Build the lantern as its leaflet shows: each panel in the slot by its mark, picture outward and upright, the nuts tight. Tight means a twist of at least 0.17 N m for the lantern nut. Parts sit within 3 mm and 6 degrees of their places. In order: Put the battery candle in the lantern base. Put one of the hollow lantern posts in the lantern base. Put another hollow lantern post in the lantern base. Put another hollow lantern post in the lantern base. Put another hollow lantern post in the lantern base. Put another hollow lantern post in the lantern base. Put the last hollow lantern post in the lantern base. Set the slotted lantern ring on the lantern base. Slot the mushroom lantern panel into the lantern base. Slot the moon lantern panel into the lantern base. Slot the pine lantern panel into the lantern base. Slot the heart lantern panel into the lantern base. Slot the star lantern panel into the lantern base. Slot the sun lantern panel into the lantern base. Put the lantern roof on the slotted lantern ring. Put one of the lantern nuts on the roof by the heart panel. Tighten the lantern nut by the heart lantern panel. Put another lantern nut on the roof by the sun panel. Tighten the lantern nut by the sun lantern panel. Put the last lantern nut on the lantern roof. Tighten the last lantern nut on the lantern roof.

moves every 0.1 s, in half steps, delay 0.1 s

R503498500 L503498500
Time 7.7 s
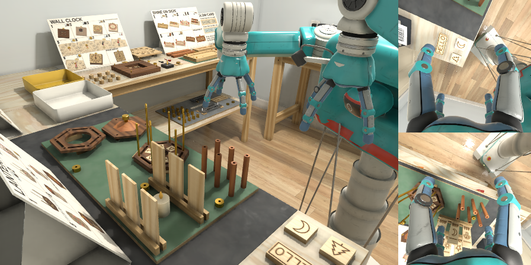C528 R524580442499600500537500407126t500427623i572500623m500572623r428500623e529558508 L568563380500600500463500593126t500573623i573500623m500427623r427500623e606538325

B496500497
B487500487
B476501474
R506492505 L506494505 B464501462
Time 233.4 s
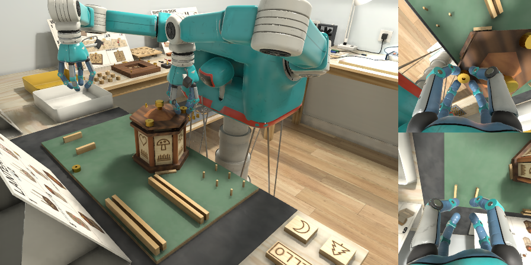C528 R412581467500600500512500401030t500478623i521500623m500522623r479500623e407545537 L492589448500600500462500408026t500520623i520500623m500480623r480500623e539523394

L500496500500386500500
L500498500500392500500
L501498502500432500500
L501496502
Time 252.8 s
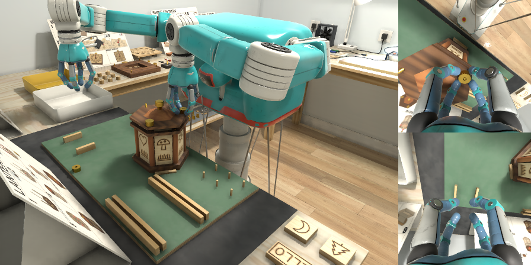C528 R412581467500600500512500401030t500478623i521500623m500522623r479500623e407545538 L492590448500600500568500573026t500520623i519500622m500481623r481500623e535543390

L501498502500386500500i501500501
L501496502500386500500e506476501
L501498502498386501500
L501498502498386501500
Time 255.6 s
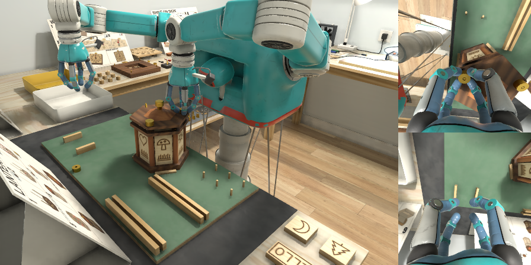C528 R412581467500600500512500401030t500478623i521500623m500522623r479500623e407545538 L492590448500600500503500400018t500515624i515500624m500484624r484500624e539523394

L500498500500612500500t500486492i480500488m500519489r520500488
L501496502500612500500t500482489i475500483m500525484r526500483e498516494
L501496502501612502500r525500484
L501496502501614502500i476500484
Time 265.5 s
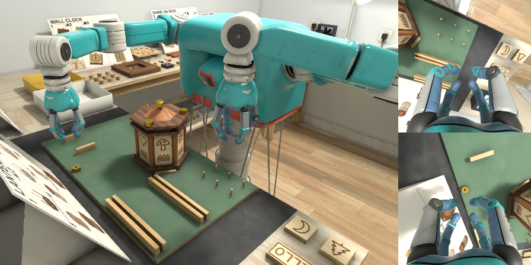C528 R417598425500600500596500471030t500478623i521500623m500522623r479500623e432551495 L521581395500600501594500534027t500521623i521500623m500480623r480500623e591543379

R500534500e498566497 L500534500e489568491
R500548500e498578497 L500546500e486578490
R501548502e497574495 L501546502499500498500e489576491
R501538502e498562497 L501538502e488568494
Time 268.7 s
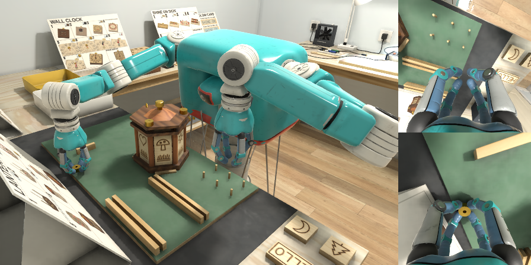C528 R417626425500600500596500472018t500484623i516500623m500516623r484500623e431583495 L521596395500600500594500534017t500515623i515500623m500485623r485500623e586569376

R524418513498446501500
R545408529498418501500e464458526
R563412544500408500500e455442540
R577420553502406499500e457430540
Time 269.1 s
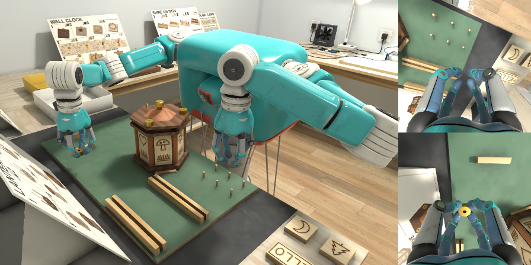C528 R424608429499600499598501518018t500484623i515500623m500516623r484500623e425574500 L521596395500600500594500534017t500515623i515500623m500485623r485500623e586569376

R584426556502406499500e466422539
R585426557502406499500e479412532
R585424557500408497500e490402534
R587424556502406496500e501402529
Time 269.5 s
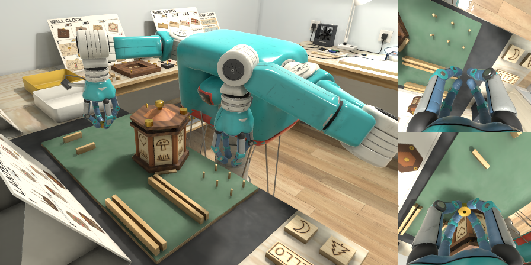C528 R441593441499600499563501577018t500484623i515500623m500516623r484500623e419555508 L521596395500600500594500534017t500515623i515500623m500485623r485500623e586569376

R585424555503406498500e509420520
R582428552502406499500e513434515
R567456546500406497500e507466510
R550486533500410497500e502498499
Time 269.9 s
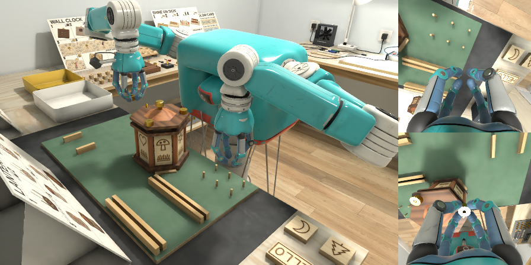C528 R459579452499600500498500600018t500484623i515500623m500516623r484500623e421542512 L522596395500600500594500534017t500515623i515500623m500485623r485500623e586569376

R527518517499434498500
R509538506500460500500
R502528503502482499500i493500497m500493497r509500496
R503508500
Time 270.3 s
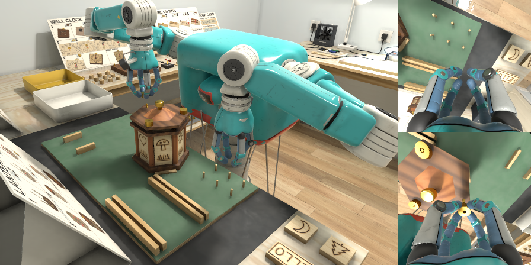C528 R464584455500600500457500590018t500484623i515500623m500516623r484500623e420547511 L521596395500600500594500534017t500515623i515500623m500485623r485500623e586569376

hold
hold
R501504502
R504512502
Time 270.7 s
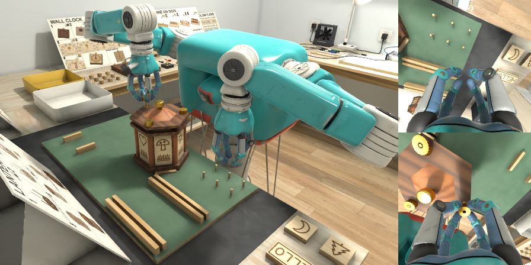C528 R464584455500600500456500590018t500484623i515500623m500516623r484500623e420547511 L521596395500600500594500534017t500515623i515500623m500485623r485500623e586569376

R504514502
R504510502
R501504502
hold
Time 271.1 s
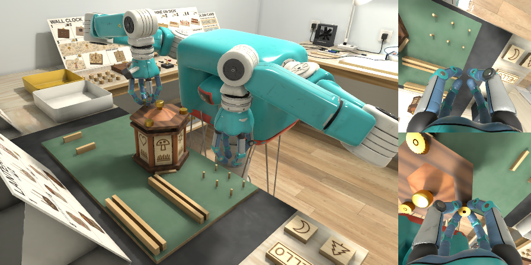C528 R465588455500600500456500590018t500484623i515500623m500516623r484500623e420549510 L521596395500600500594500534017t500515623i515500623m500485623r485500623e586569376

hold
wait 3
R501494502
hold
hold
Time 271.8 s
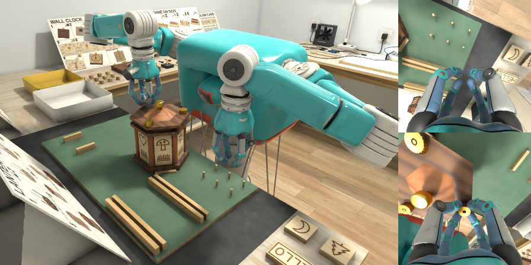C528 R464587455500600500456500590018t500484623i515500623m500516623r484500623e420549510 L521596395500600500594500534017t500515623i515500623m500485623r485500623e586569376

hold
R501500502i493499497m499493497r509499495
R501504502498504501500
R501504502498524501500
R501500502500548500500
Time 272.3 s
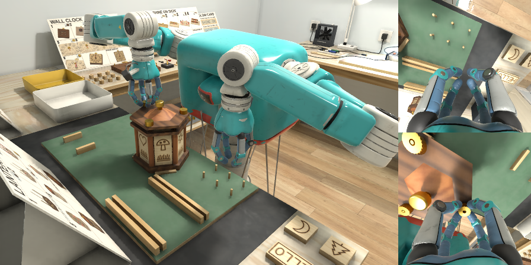C528 R464589455500600500463500593018t500484623i515500623m500516623r484500623e419549511 L521596395500600500594500534017t500515623i515500623m500485623r485500623e586569376

R501496502500578500500e502482506
R501496502500602500500
R501496502500612500500e504472509
R501496502500614500500
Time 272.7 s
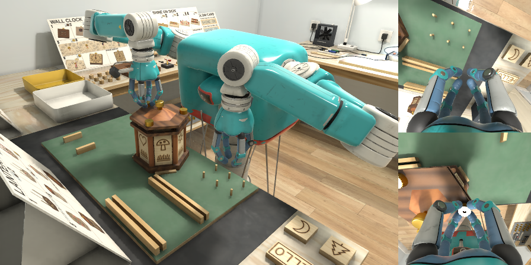C528 R464589455501600500531500595017t500485623i515500623m500515623r485500622e420545512 L521596395500600500594500534017t500515623i515500623m500485623r485500623e586569376

R501496502501614502500
R501496502500616500500
R501496502500616500500e507472507
R501496502500614500500
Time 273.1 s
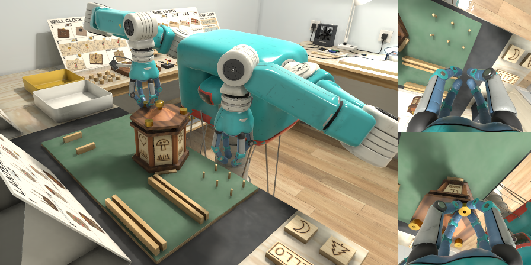C528 R464589456500600499592500539017t500485623i515500623m500515623r485500622e421540514 L521596395500600500594500534017t500515623i515500623m500485623r485500623e586569376

R501496502501614502500
R500496500501614502500e512470506
R500496500500614500500
R501496502498616501500t500505497i494499497m499494497r508499497
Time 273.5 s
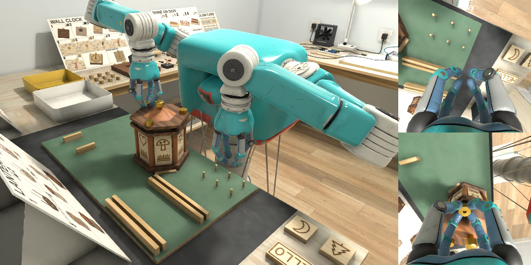C528 R464589455500600499590500457017t500485623i515500623m500515623r485500622e423534515 L522596395500600500594500534017t500515623i515500623m500485623r485500623e586569376

R501496502500616500500e512474506
R501496502500614500500
R501494502500616500500e516470506
R501496502501616502500
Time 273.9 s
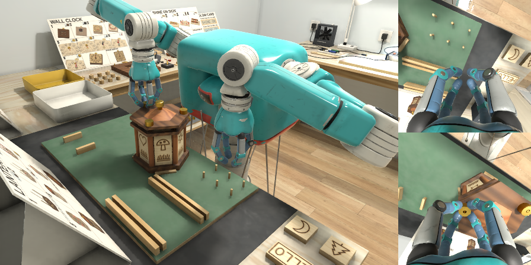C528 R464589456500600499527499404017t500485622i515500622m500515622r485500622e426528516 L521596395500600500594500534017t500515623i515500623m500485623r485500623e586569376

R500496500501614502500e521468505
R500496500500614500500
R501496502498616501500
R501496502498616501500t500505498i493499497m499494498r507499497e525466507
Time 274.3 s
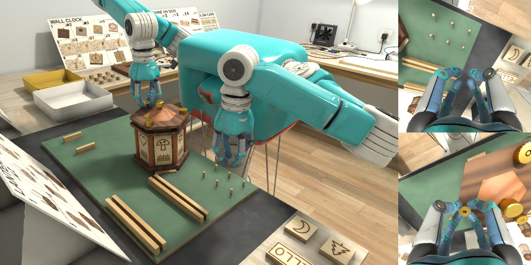C528 R464589455500600500445500417017t500485622i515500622m500515622r486500622e430522517 L521596395500600500594500534017t500515623i515500623m500485623r485500623e586569376

R501496502500614500500
R500494500500614500500
R500496500500614500500e532468504
R501496502501614502500
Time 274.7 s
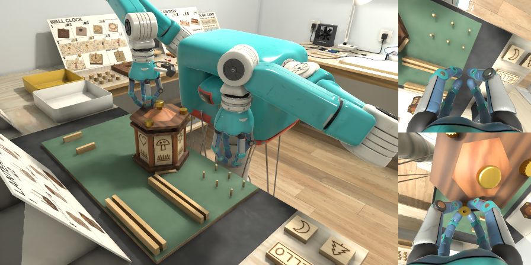C528 R464589455500600500401500487017t500485622i515500622m500515622r485500622e436515519 L521596395500600500594499534017t500515623i515500623m500485623r485500623e586569376

R501496502501616502500i493499498r507499497
R500496500500608500500i493499498r507499497e534470503
R500496500498568501500i493499497r507499497
Ri493499497r507499497
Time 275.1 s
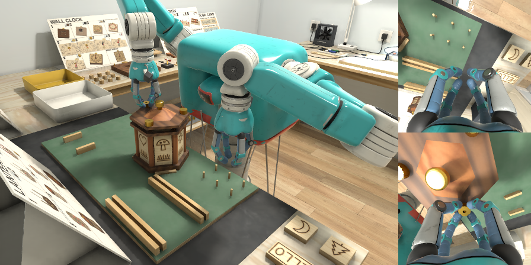C528 R465589455500600500416500555017t500485622i515500623m500515623r485500623e443509519 L522596395500600500594500534017t500515623i515500623m500485623r485500623e586569376

R500496503500504500500i493498497r508499497
Ri494498497r508498497
Ri494498497r508498497
Rt500504498i495499497m500496498r506499497
R500496500500494500500t500501499i498500499m500499499r502500499
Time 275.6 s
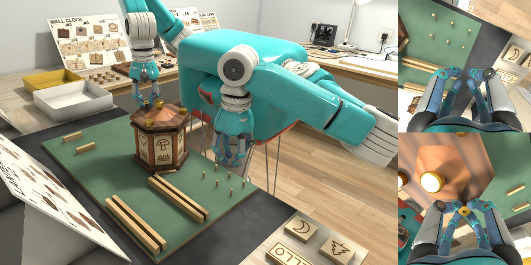C528 R465589455500600500418500557017t500485623i515500623m500515623r485500623e443509519 L522596395500600500594500534017t500515623i515500623m500485623r485500623e586569376

R500496500500484500500t500499500i501500500m500501500r499500500
R501496502500468500500t500498500i502500500m500502500r498500500
R501496502500450500500t500497500i503500500m500503500r497500500
R501498502500420500500
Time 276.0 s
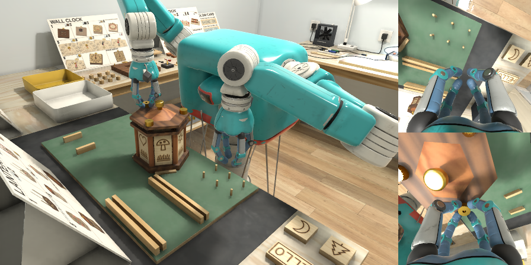C528 R464589455500600500409500541021t500483623i517500623m500517623r483500623e440511519 L521596395500600500594500534017t500515623i515500623m500485623r485500623e586569376

R501498502500394500500e470526496
R501496502500384500500i502500500m500502500r498500500
R503496500500384500500
R501498502500384500500t500499500e472532495
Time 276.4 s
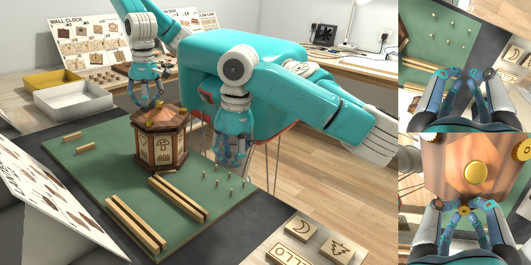C528 R464589455499600500406499466025t500481623i519500623m500519623r481500623e433517518 L522596395500600500594500534017t500515623i515500623m500485623r485500623e586569376

R500496500499382498500
R501496502500382500500e478530496
R501496502500382500500
R503496500500382500500e481530494
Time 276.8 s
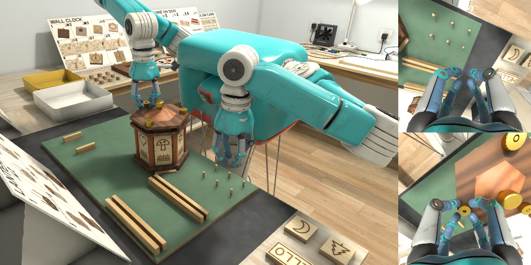C528 R464589456499600499466499406027t500480623i520500623m500520623r480500623e428524517 L521596395500600500594500534017t500515623i515500623m500485623r485500623e586569376

R500496500502384499500
R501496502502384499500e485528493
R501498502500382500500
R501498502500382500500
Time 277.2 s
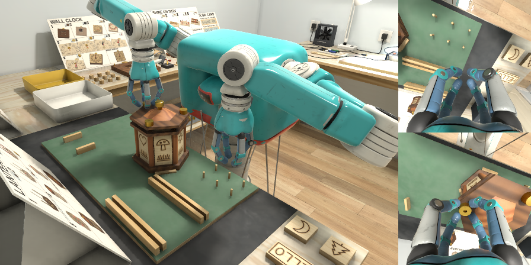C528 R464589455500600500550500413027t500480623i520500623m500520623r480500623e424531516 L521596395500600500594500534017t500515623i515500623m500485623r485500623e586569376

R503496500500382500500e488526494
R503496500499382498500
R503496500500382500500e491524494
R501498502500382500500
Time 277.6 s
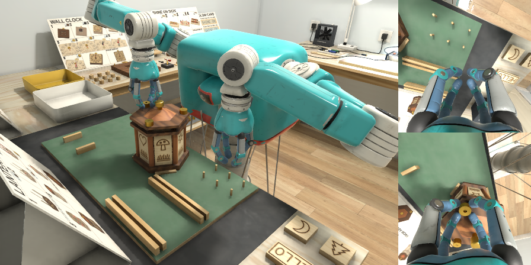C528 R464589455500600499599500483027t500480623i520500623m500520623r480500623e422537514 L522596395500600500594500534017t500515623i515500623m500485623r485500623e586569376

R501496502500382500500
R501496502500382500500e493524493
R501496502500384500500
R503496500500382500500e495522493
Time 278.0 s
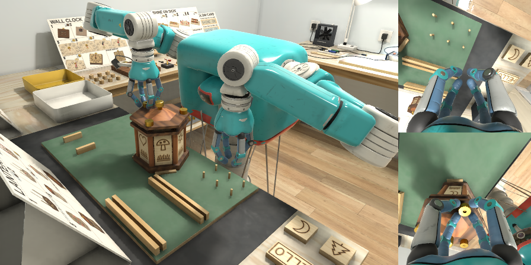C528 R464589455500600500576500565027t500480623i520500623m500520623r480500623e420543513 L521596395500600500594500534017t500515623i515500623m500485623r485500623e586569376

R501498502500382500500
R501498502500382500500e495520496
R501496502499390498500
R501496502500432500500
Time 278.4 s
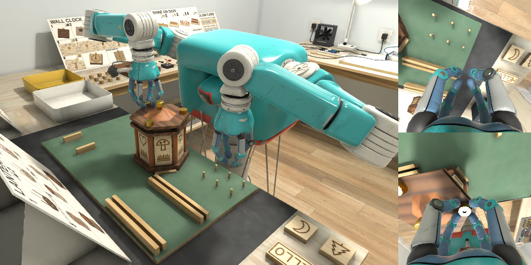C528 R464589455500600500499500600027t500480623i520500623m500520623r480500623e419547511 L521596395500600500594500534017t500515623i515500623m500485623r485500623e586569376

R501496502500476500500
hold
R501496502
Rt500503500i497500500m500497500r504500500
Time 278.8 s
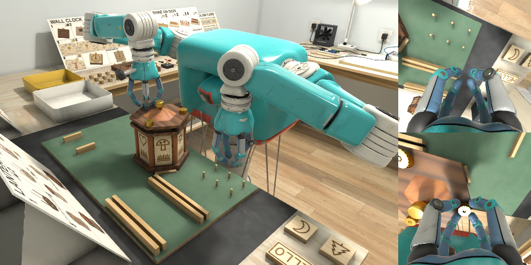C528 R464589456500600500479500598027t500480623i520500623m500520623r480500623e419548511 L521596395500600500594500534017t500515623i515500623m500485623r485500623e586569376

R501498502500506500500t500504500i496500500m500496500r505500500
R503496500500514500500i496500500r505500500
R501496502500532500500t500504500i496500500m500496500r505500500
R501496502500552500500t500504500i496500500m500496500r506500499
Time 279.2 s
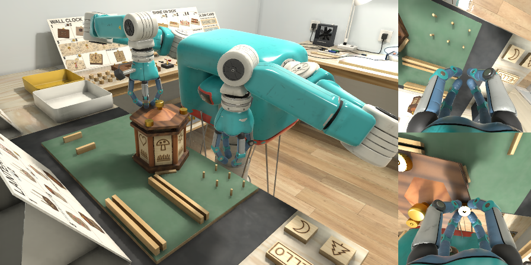C528 R464589455500600500492500600019t500484623i516500623m500516623r484500624e419548511 L521596395500600500594500534017t500515623i515500623m500485623r485500623e586569376

R501496502500580500500t500499500i499500500m500499500r502500499e502484506
R501498502501604502500t500503498i494500497m500495497r507500496
R501498502501616502500t500505497i491500495m500492495r510500495e504472509
R500496500498618501500i492500496m500493497r509500496
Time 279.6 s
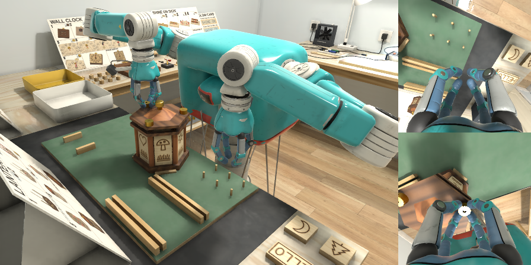C528 R464589455500600500558500581017t500485622i515500623m500515622r485500623e420543512 L521596395500600500594500534017t500515623i515500623m500485623r485500623e586569376

R501496502498618501500t500503499i495500498m500496499r506500498
R500496500500618500500e507474507
R500496500500618500500m500495498r507500497
R501496502500618500500r506500497
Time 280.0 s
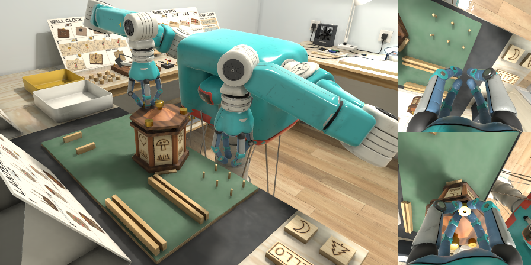C528 R464589455500600499600500507018t500485623i515500623m500515623r485500623e421538514 L522596395500600500594500534017t500515623i515500623m500485623r485500623e586569376

R501496502500618500500e512470506
R501496502501618502500i494500497r507500497
R501496502501618502500
R501496502500618500500r506500498e513472508
